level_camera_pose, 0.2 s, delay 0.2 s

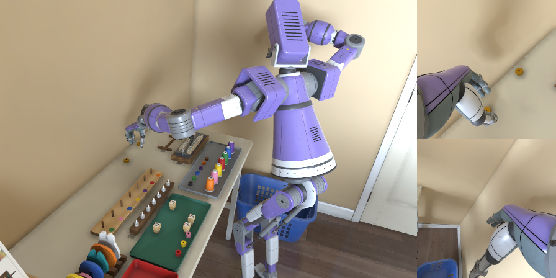R 421 452 1816, 0 100 0, -59 0 80, 96, tips 15 -12 123, 21 106 124, 4 106 125, -13 107 122. L -290 794 1343, 0 100 0, 86 -1 -52, 44, tips 15 -17 125, 24 -76 125, 7 -76 125, -10 -40 66. Base. Camera 893, 4 48 87, 100 -8 0
R605613704500600500441500580096t500500500i500500500m500500500r500500500 L428699586500600500586499448044t500500500i500500500m500500500r500500500 B500500500

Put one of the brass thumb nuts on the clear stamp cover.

L416713580500600500584500445044r500500499
